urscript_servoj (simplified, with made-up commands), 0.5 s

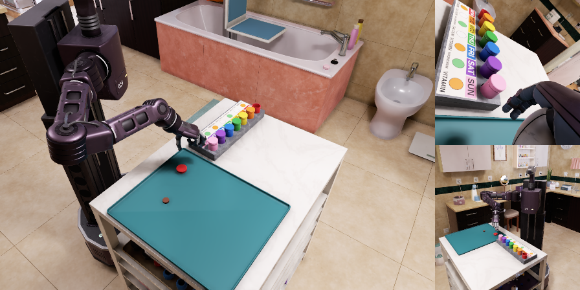R joints 96 79 -106 138 -125 55 -132, 402 -211 97, 2 -1 -100, 93 36 1, 57, tips 12 4 105, 20 74 106, 5 74 105, -8 34 56, -18 33 50. Torso joints 620. Base. Camera 559 -996 823, -6 74 -67, 100 9 1
servoj([1.6839, 1.3803, -1.8561, 2.4032, -2.1741, 0.9565, -2.3035])
rq_move(74)
set_thumb([0.012, 0.004, 0.105])
set_index([0.020, 0.074, 0.106])
set_middle([0.005, 0.074, 0.105])
set_ring([-0.008, 0.034, 0.056])
set_little([-0.018, 0.033, 0.050])
set_torso([0.620])
set_base([0.000, 0.000, 0.0000])

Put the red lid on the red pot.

servoj([1.5674, 1.5283, -1.9361, 2.3530, -2.1796, 0.7290, -2.5757])
set_ring([-0.009, 0.034, 0.055])
